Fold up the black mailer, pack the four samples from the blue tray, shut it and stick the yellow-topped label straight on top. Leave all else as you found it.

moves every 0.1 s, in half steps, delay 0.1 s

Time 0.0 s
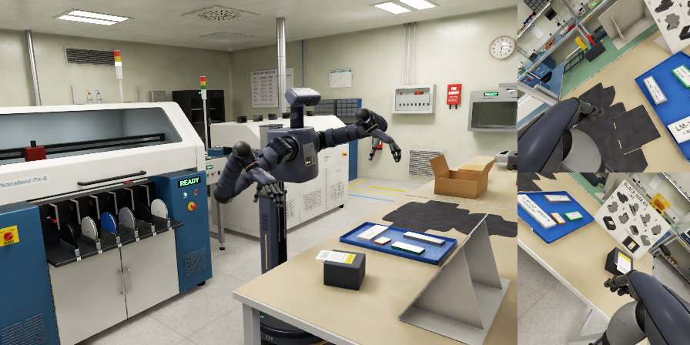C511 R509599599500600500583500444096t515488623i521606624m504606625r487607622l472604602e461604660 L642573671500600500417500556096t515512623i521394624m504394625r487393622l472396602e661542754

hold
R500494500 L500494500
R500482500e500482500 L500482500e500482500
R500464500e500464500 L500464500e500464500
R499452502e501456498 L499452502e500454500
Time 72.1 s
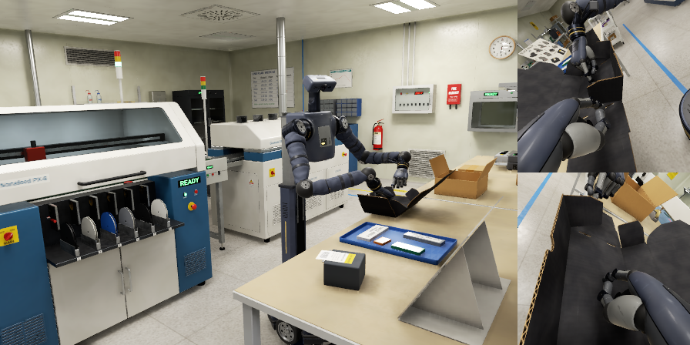C511 R655645712500600500593500538000t533578594i529610621m505540564r490537558l478537554e557611696 L695638775490599489542514589000t533422594i529390621m505460564r490463559l478463555e674601863

Ri499492503 L527526585489462521500
Ri499493503 L514516545495480513500
Ri499492503 L504506510
Ri500493503
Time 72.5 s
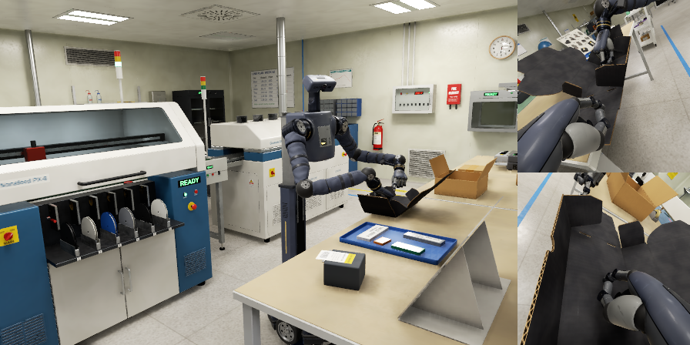C511 R655645712499600500593500538000t533578594i528610621m505540564r490537558l478537554e557611696 L699642789482596479519525595000t533422594i529390621m505460564r490463559l478463555e663598879

hold
hold
hold
hold
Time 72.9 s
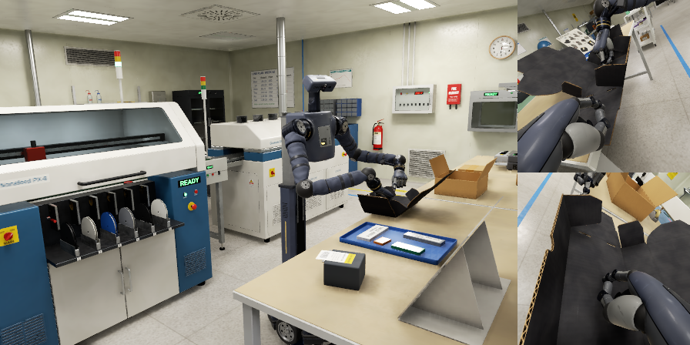C511 R655645712500600500593500538000t533578594i529610622m505540564r490537558l478537554e557611696 L699642789482596479520524595000t533422594i529390621m505460564r490463559l478463555e663598879

Ri499493502 L501504498
hold
hold
hold
L508512521494482515500e473512508
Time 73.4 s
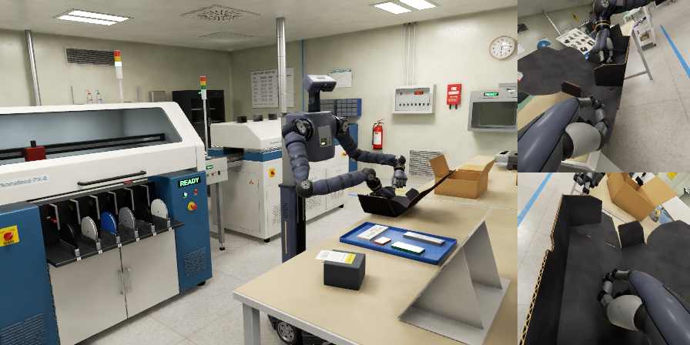C511 R655645712500600500593500538000t533578594i529610621m505540564r490537558l478537554e557611696 L699642789482596479520524595000t533422594i529390621m505460564r490463559l478463555e663599879

L512522544487466529500
L510526552485460535500
L511524550485458535500
L510528543485460535500
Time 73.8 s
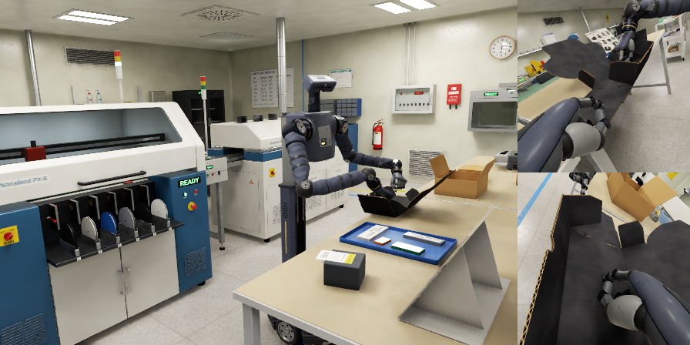C511 R655645712500600500593500538000t533578594i529610621m505540564r490537558l478537554e557611696 L700645798469588464490534593000t533422594i529390621m505460564r490463559l478463555e654601882

L509534534484466537500
L508548521484476543500
L506560502485486546500
L490560476489494537500
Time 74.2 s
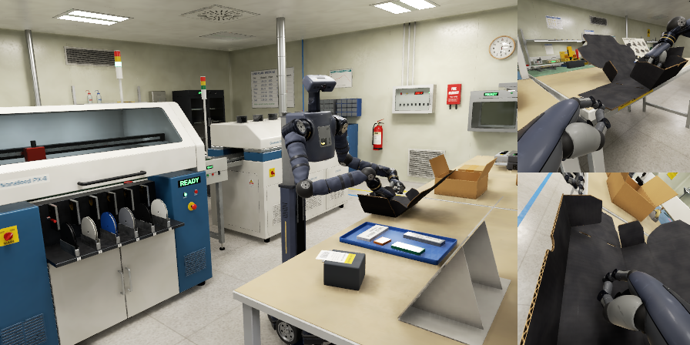C511 R655645712500600500593500538000t533578594i529610621m505540564r490537558l478537554e557611696 L701654804455571446458537583000t533422594i529390621m505460564r490463559l478463555e646607880

L477552458492498523500
L469530450
L471502455
L485468474502502496500
